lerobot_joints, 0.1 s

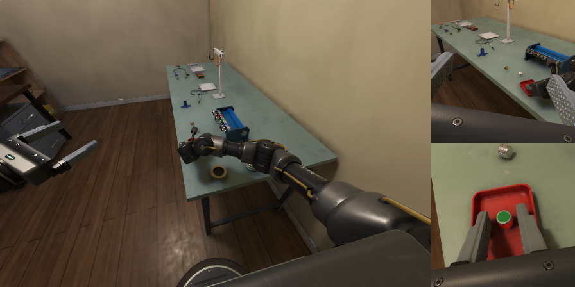R joints 62 6 -77 77 -36 -78 -64, 699 -25 23, 81 -13 -57, -16 -99 0, 31. L joints 18 82 -14 144 -13 -21 -102, 485 279 319, 82 -57 -7, -57 -79 -23, 110. Torso joints 666. Camera 130 -18 565, 70 -16 -70, -22 -98 0
{"right_j1.pos": 62.4, "right_j2.pos": 6.0, "right_j3.pos": -76.9, "right_j4.pos": 77.1, "right_j5.pos": -35.6, "right_j6.pos": -78.3, "right_j7.pos": -63.6, "right_grip.pos": 28, "left_j1.pos": 18.2, "left_j2.pos": 82.4, "left_j3.pos": -13.8, "left_j4.pos": 143.8, "left_j5.pos": -12.6, "left_j6.pos": -21.0, "left_j7.pos": -102.4, "left_grip.pos": 100, "t1.pos": 665.9}

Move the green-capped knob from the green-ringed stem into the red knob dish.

{"right_j1.pos": 60.5, "right_j2.pos": 6.0, "right_j3.pos": -70.5, "right_j4.pos": 81.1, "right_j5.pos": -40.1, "right_j6.pos": -83.0, "right_j7.pos": -64.9, "right_grip.pos": 28, "left_j1.pos": 18.1, "left_j2.pos": 82.4, "left_j3.pos": -13.8, "left_j4.pos": 143.8, "left_j5.pos": -12.5, "left_j6.pos": -21.1, "left_j7.pos": -102.4, "left_grip.pos": 100, "t1.pos": 665.9}
